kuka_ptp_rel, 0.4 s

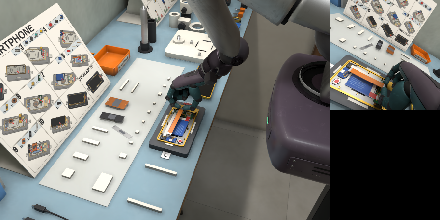R joints 6 71 -33 124 -44 -67 37, 383 -140 35, 1 14 -99, 100 -4 1, 1, tips 18 35 107, 18 57 108, 7 45 63, -10 43 56, -22 42 50. Torso joints 856. Camera 189 556 674, 25 -71 -66, -94 -34 1

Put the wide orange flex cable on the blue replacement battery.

PTP_REL {A1 0.66, A2 2.39, A3 1.27, A4 -1.02, A5 1.75, A6 -0.66, A7 -1.39}
GRIP(0.0)
SET_thumb({thumb_x 0.0, thumb_y -1.0, thumb_z 0.5})
SET_index({index_x 0.0, index_y 1.0, index_z 0.5})
SET_middle({middle_x 0.0, middle_y -0.5, middle_z 3.8})
SET_ring({ring_x 0.4, ring_y -1.2, ring_z 4.1})
SET_little({little_x 0.7, little_y -1.0, little_z 2.6})
